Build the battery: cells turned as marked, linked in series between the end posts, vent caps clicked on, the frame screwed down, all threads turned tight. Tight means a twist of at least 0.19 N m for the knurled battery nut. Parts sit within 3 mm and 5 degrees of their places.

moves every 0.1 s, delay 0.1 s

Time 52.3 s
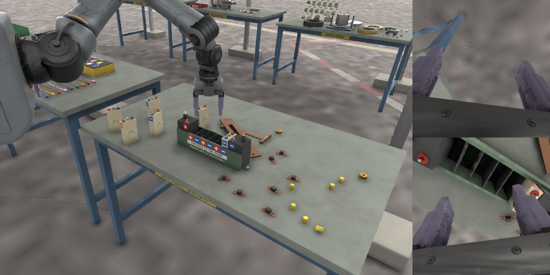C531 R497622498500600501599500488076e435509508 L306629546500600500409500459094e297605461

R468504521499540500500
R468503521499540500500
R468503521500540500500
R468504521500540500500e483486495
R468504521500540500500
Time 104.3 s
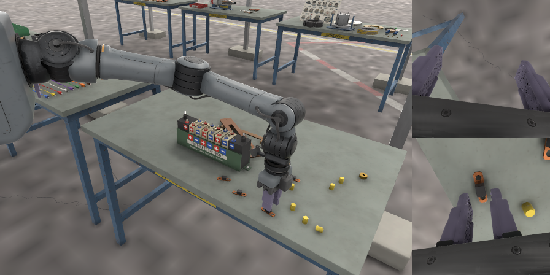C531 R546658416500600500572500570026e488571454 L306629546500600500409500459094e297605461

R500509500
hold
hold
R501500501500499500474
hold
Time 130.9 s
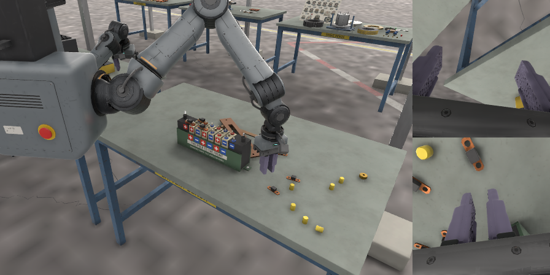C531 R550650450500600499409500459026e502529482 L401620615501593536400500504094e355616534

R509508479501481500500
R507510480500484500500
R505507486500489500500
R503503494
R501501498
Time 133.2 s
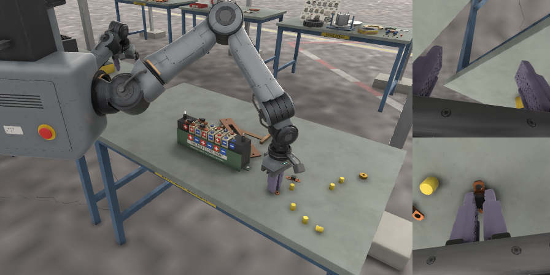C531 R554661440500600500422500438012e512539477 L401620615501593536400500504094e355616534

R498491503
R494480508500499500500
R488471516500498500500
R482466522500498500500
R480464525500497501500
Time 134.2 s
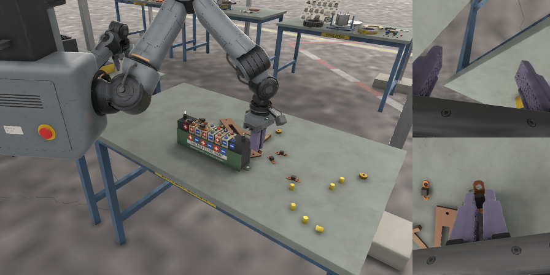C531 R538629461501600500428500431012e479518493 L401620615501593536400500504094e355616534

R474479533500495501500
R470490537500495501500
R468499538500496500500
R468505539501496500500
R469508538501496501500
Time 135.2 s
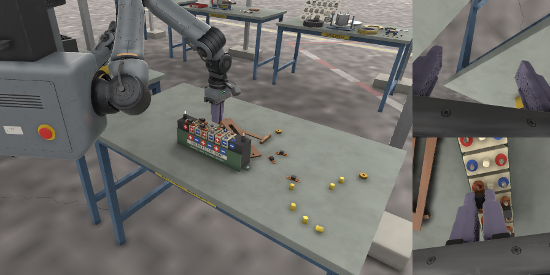C531 R507629499500600499438499422012e442519506 L401620615501593536400500504094e355616534

R495504506
hold
R500500500
hold
R501500500
R502501499
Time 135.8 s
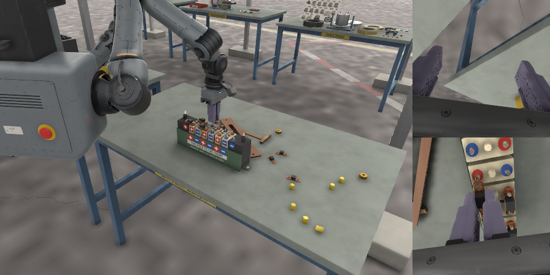C531 R506630500500600500438500421012e441519506 L401620615501593536400500504094e355616534

R503502498
R504502497
R504502498
R502503499
R501504500
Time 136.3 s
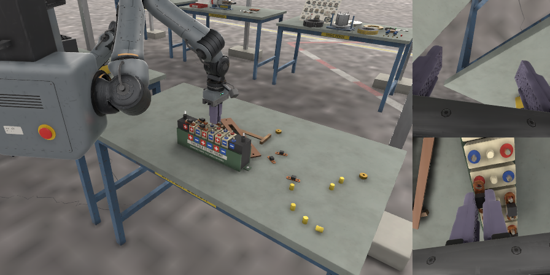C531 R507631499500600500438500421012e443520507 L401620615501593536400500504094e355616534

R500505500
R500505500
R500505500
R500504500500500500510
R500502500500500500507
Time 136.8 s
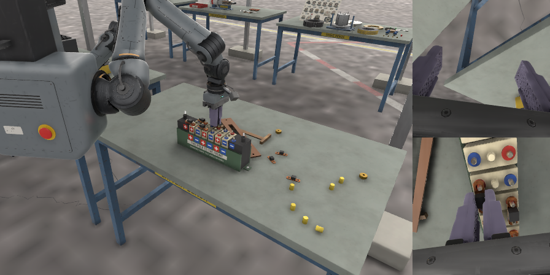C531 R507634499500600500438500421012e445521508 L401620615501593536400500504094e355616534

R500501500
hold
hold
hold
hold
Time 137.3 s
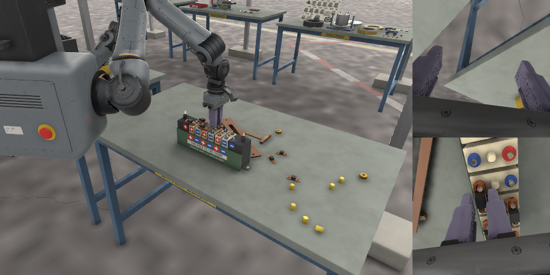C531 R507634499500600500438500421019e445521509 L401620615501593536400500504094e355616534

hold
R500489500500500500507
R504480499
R519486498500497500500e512493492
R535498497499495500500
R546505496500494500500
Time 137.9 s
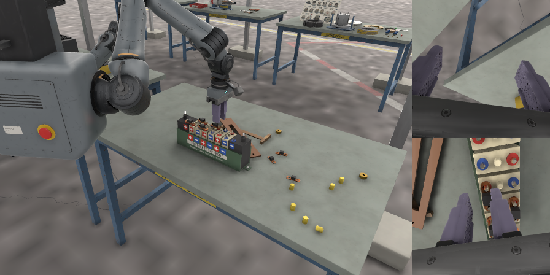C531 R515629499500600500441500419026e450519506 L401620615501593536400500504094e355616534

R550510496500493500500
R548516496500492500500
R547521496500492500500
R546523496500493500500
R546524496500493499500
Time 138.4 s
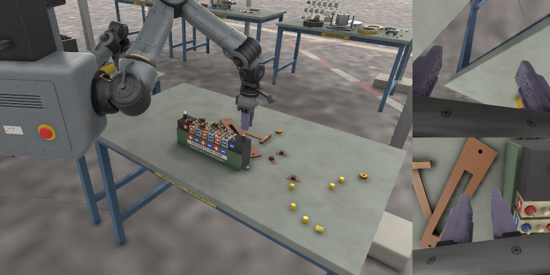C531 R542638496499600499453499412026e477529507 L401620615501593536400500504094e355616534

R546524497501492499500e543523491
R545524497501492499500e542523487
R543523496500494499500
R540521497500495499500
R530516499
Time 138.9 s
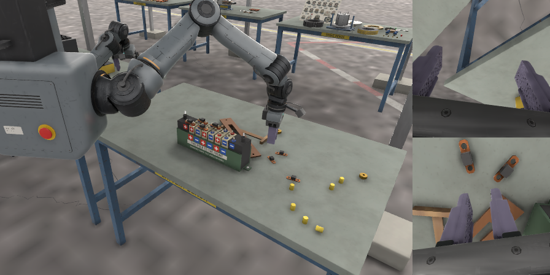C531 R566651494499600500465499406026e499542500 L401620615501593536400500504094e355616534

R519510499500498500500
R509505500
hold
hold
R500500500
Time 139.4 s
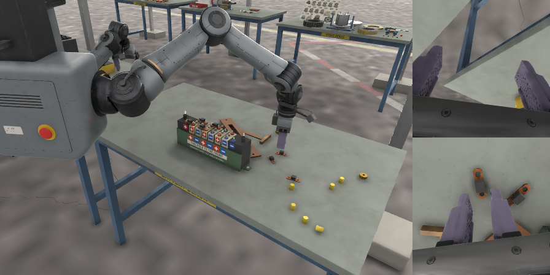C531 R571653494499600499467499406026e504546498 L401620615501593536400500504094e355616534

R501501500
R503508499
R504516499501501499500
R503518499
R501515499500500500500
R501509500
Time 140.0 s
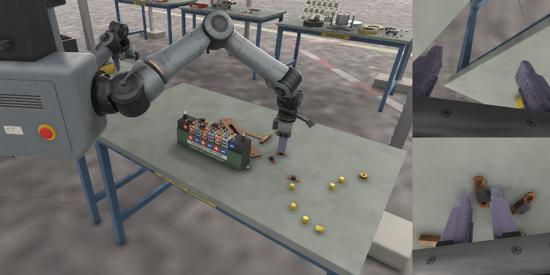C531 R572660494500600500466500406026e506550498 L401620615501593536400500504094e355616534

hold
hold
R500500500500500500474
hold
hold
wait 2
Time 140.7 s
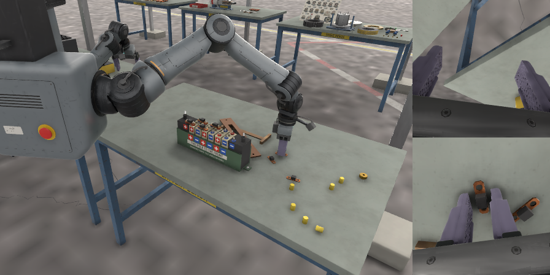C531 R572661494500600500466500406021e507551498 L401620615501593536400500504094e355616534

hold
hold
hold
R497488500
R492476499500501500500
R480470499500503500500
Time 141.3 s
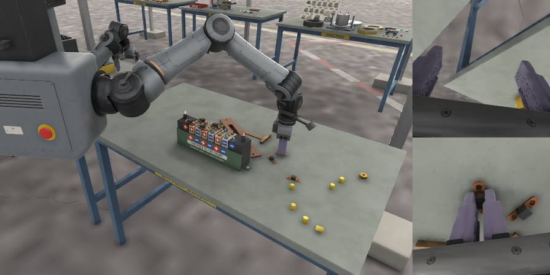C531 R571658494500600500466500406012e504547498 L401620615501593536400500504094e355616534

R467469497500505500500
R458469497500506500500
R455469497500507501500
R455469496499507501500
R456470496499507501500
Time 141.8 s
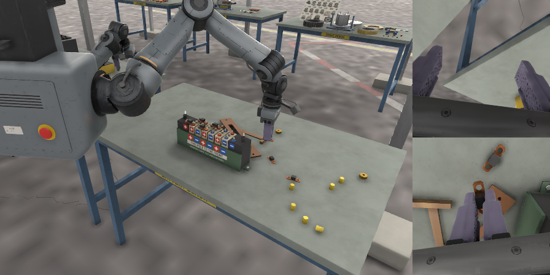C531 R552641492501600501456501410012e484530504 L401620615501593536400500504094e355616534

R454473496500508501500
R451477496500508501500
R448485496499507501500e453482501
R447493496499507501500
R448498495500507501500
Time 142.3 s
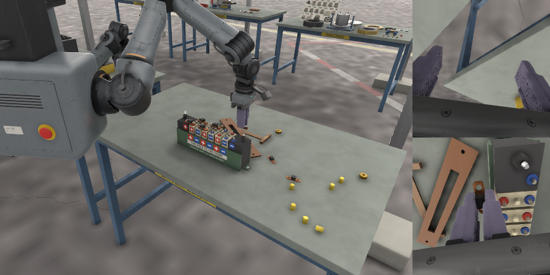C531 R525629490500600500444501417012e458520506 L401620615501593536400500504094e355616534

R453501495500505501500
R466503497500503501500
R478504499
R490503500
hold
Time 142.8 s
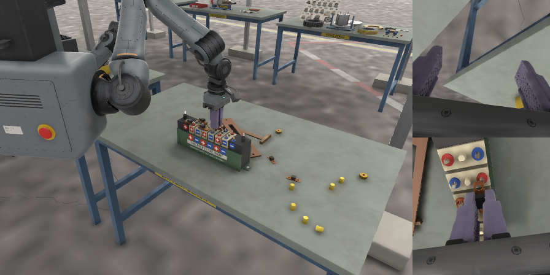C531 R506630488500600501438500421012e444519507 L401620615501593536400500504094e355616534

hold
hold
R501500499
R502501498
R503502497
R504502497
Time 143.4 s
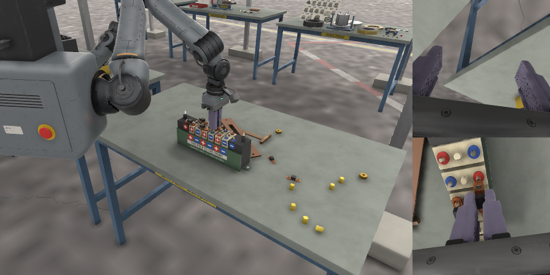C531 R507630488499600500438500421012e446519507 L401620615501593536400500504094e355616534

R503503498
R501504499
R500504500
R500505500
R500505500
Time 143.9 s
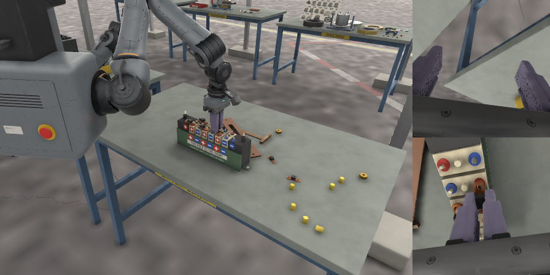C531 R508632487500600501438500421012e448520507 L401620615501593536400500504094e355616534

R500505500
R500503500500500499510
R500501500500500499507
hold
hold
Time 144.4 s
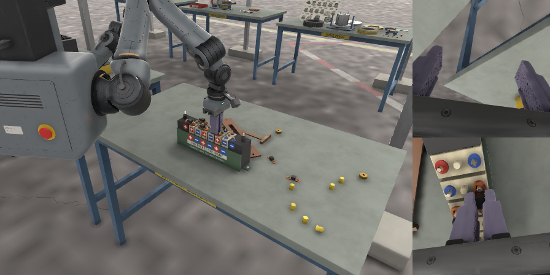C531 R508634487500600500439501421018e448521509 L401620615501593536400500504094e355616534

hold
hold
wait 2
R502489500500501500507e495493492
R506479499500502500500
R523486499500506500500
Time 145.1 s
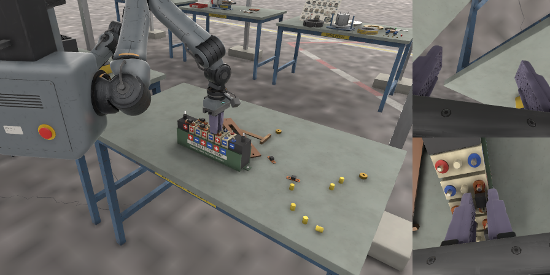C531 R508631487500600501438501422019e447519506 L401620615501593536400500504094e355616534

R540499499500511501500
R550504498499514501500
R554505498500516500500e548505491
R552510498500516499500e548507488
R549516498500516499500
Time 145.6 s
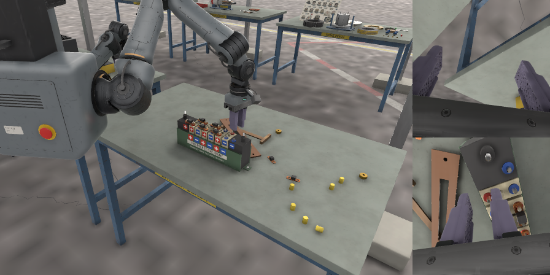C531 R532630486499600500421500439026e471521502 L402620615501593536400500504094e355616534

R545525499500517499500
R541533499500517500500
R536537499500515500500
R531536499500512499500
R524528500500508499500
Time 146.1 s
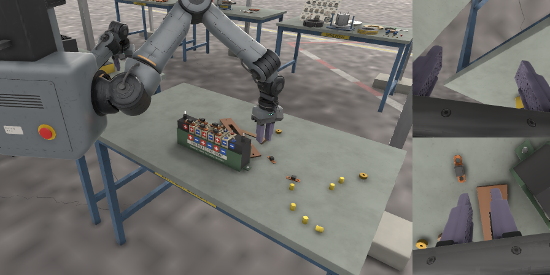C531 R555646485499600500407499464026e495533497 L402620615501593536400500504094e355616534

R516518500
R507509500501501499500
R502503500
hold
hold
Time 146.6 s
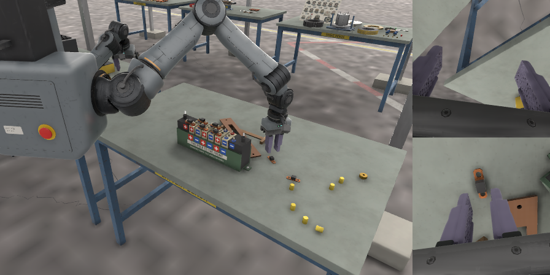C531 R560653485500600500405500470026e499537496 L401620615501593536400500504094e355616534

R500508498500499500500
R501517496
R501519497500499500500
R500515499
R500509499
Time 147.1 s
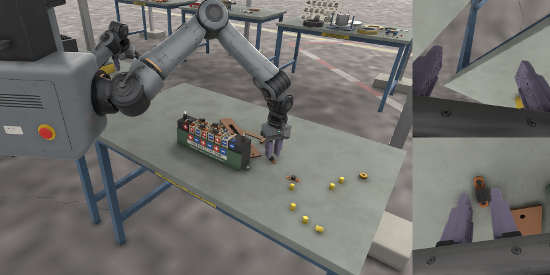C531 R561660484500600500405500468026e503541496 L401620615501593536400500504094e355616534

R500503500
hold
R500499500500500500474
R500500500
hold
hold
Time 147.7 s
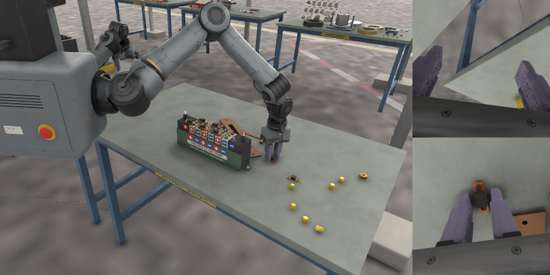C531 R561661484500600500405500468026e503542496 L401620615501593536400500504094e355616534

hold
hold
hold
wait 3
R498490500
R495478501500498500500
